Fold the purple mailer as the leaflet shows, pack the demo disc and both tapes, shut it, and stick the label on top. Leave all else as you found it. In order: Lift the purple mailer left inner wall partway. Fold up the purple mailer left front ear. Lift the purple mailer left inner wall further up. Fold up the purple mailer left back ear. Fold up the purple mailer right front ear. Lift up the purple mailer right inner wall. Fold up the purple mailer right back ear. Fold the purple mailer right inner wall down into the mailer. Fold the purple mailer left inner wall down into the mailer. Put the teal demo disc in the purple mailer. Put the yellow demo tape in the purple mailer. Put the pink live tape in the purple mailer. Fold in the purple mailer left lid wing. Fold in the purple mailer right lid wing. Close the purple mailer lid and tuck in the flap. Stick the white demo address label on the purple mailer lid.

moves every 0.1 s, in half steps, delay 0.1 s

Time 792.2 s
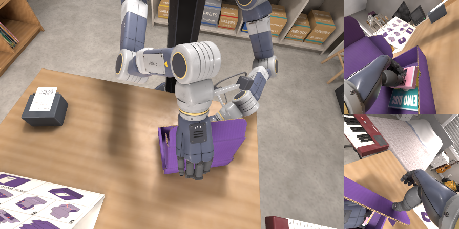C560 R522615292498599512516512402066t515507625i521588625m504589625r488591622l473592608e477609356 L528664320468593482581537545000t514451622i521446626m504449625r487449622l472447609e611645399

R496530523511500502500t500500499i500497500m500496500r500497500l500495501
R495526516508500502500t500499500i500498500m500497500r500494500
R497522512t500490500i500502500l500496501
R498518508t499493500
R498522508t499500500i500496500m500496500r500497500l500494500
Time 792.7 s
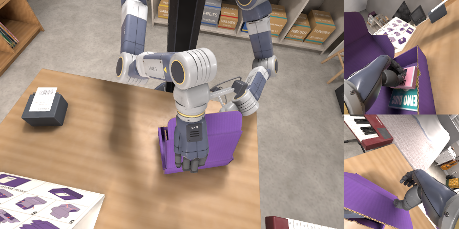C560 R522620296497598518515518403055t515514624i521584625m504585625r488585622l472587609e477613358 L528664320468593481581538545000t514451622i521446626m504449625r487449622l472447609e610646400

R498524508502500501500t500503500i500495500m500495500r500495500l500494500
R498524508i500495500m500495500l500495500 L498516499
R496518507t500499501i500496500m500495500r500495500l500497500
R496520507t501503501m500499500 L502514501508502495500
R496522507t501510499i500494499m500498499 L512502503510496492500
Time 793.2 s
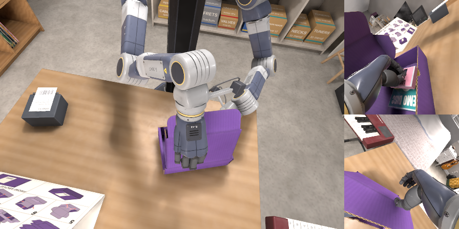C560 R522622298497598519515519403044t515519624i521577625m504578625r488579622l473580609e477614358 L528665320467592479580539546000t514451622i521446626m504449625r487449622l472447609e610647401

R496522507t501511499i500494499m500498500r499495500l500496500 L525486508512490488500
R496522507t501518497i500492499m500496500 L532470517509486489500
R496520507t501514498i500498500m500498500r500496500l500496500 L532462528502484497500t503487494
R495520509t501508499i500503500m500501500 L528466542495486509500e499526564
R495520509498500499500 L525472552491486515500e479540594
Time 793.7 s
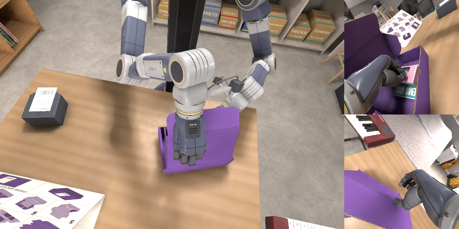C560 R521623300497598520515520403040t515518624i521571625m504575625r488574622l472575609e476616359 L536658326472593477573536557000t514452622i521446626m504450625r487449622l472447609e612649409

R496518507 L523478556490490513500e461542600
R496516507 L521482559492494509500e443536596
R497516510 L521486559496494507500e410534593
R497516510 L517488550498496503500t502494498i499509497m501503499e406524572
R498516508 L513488536496498502500t501503501i500504499m500501500e454508545
